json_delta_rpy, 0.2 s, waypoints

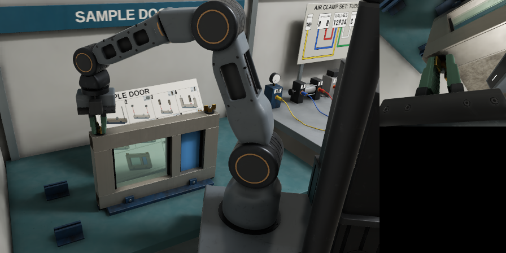R 478 -104 1030, 0 0 -100, -96 -29 0, 14. Base. Camera 152 709 1453, 9 -89 -44, -99 -11 3

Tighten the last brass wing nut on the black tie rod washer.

{"arm": {"position": {"x": 0.0, "y": 0.1, "z": 0.9}, "rotation": {"roll": 0.0, "pitch": 0.0, "yaw": -0.8}, "grip": 0.00}}
